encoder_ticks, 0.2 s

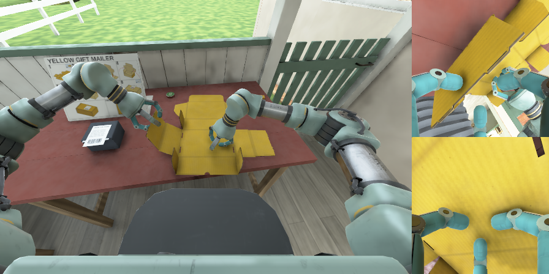R joints 77 29 -84 99 -120 88 13, 492 -38 10, 1 32 -95, -86 -47 -16, 32, tips 0 -24 133, 20 12 133, -21 12 133. L joints 78 53 -69 97 -98 91 -4, 510 195 126, 4 -59 -81, 94 -24 22, 47, tips 0 31 133, 28 -16 133, -27 -16 133. Torso joints 259. Base. Head 0 49. Camera 96 4 513, 66 0 -75, 0 -100 0
2926,2375,1088,3173,678,3045,2195,32,0,-24,133,20,12,133,-21,12,133,2932,2649,1263,3147,937,3078,2004,47,0,31,133,28,-16,133,-27,-16,133,259,0,0,2048,2048,2603

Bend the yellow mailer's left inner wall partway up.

2903,2380,1094,3165,684,3021,2183,41,0,-25,133,35,15,140,-21,12,133,2937,2594,1301,3152,962,3053,2135,46,0,31,133,26,-16,132,-27,-16,132,258,0,0,2048,2048,2602
